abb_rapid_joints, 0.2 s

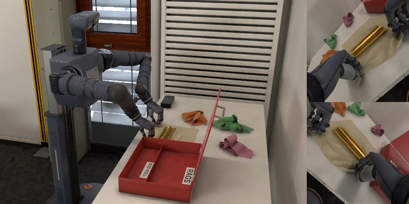R joints 93 13 -125 119 -145 66 -69, 419 14 822, -3 -1 -100, 95 30 -3, 0, tips 15 44 122, 22 55 126, 4 53 125, -12 50 122, -28 52 109. L joints 70 64 -107 135 18 -64 86, 406 205 822, 1 -1 -100, -99 11 -1, 0, tips 15 -43 123, 21 -54 125, 3 -51 124, -12 -48 121, -28 -49 109. Torso joints 680. Base. Camera 1031 -1624 1747, -31 87 -38, 94 33 0
T_ROB_R: MoveAbsJ [93.1,13.0,-125.2,118.5,-144.6,65.8,-69.3], vmax, fine, tool0;
T_ROB_R: g_MoveTo 0.0;
T_ROB_R: Set_thumb [15.0,43.6,122.5];
T_ROB_R: Set_index [21.8,55.1,125.6];
T_ROB_R: Set_middle [3.8,53.2,124.6];
T_ROB_R: Set_ring [-12.2,49.7,121.9];
T_ROB_R: Set_little [-27.8,51.7,109.5];
T_ROB_L: MoveAbsJ [69.6,64.2,-106.8,134.6,18.0,-64.1,85.6], vmax, fine, tool0;
T_ROB_L: g_MoveTo 0.0;
T_ROB_L: Set_thumb [14.6,-42.6,122.8];
T_ROB_L: Set_index [20.8,-53.6,125.4];
T_ROB_L: Set_middle [3.4,-51.0,123.9];
T_ROB_L: Set_ring [-12.2,-47.7,121.4];
T_ROB_L: Set_little [-27.6,-49.5,109.0];
Set_torso [680.3];
Set_base [0.0,0.0,0.0];

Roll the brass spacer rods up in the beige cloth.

T_ROB_R: MoveAbsJ [94.4,13.1,-124.5,117.7,-141.4,64.4,-71.3], vmax, fine, tool0;
T_ROB_R: Set_thumb [17.1,59.3,115.6];
T_ROB_R: Set_index [20.4,43.5,121.3];
T_ROB_R: Set_middle [4.2,48.8,122.5];
T_ROB_R: Set_ring [-12.2,48.7,121.9];
T_ROB_R: Set_little [-27.8,50.7,109.5];
T_ROB_L: MoveAbsJ [70.9,64.4,-106.2,134.6,20.6,-64.1,84.3], vmax, fine, tool0;
T_ROB_L: Set_thumb [16.9,-59.3,115.7];
T_ROB_L: Set_index [19.9,-41.6,120.4];
T_ROB_L: Set_middle [3.9,-47.2,122.0];
T_ROB_L: Set_ring [-12.2,-47.6,121.4];
T_ROB_L: Set_little [-27.5,-49.9,109.0];
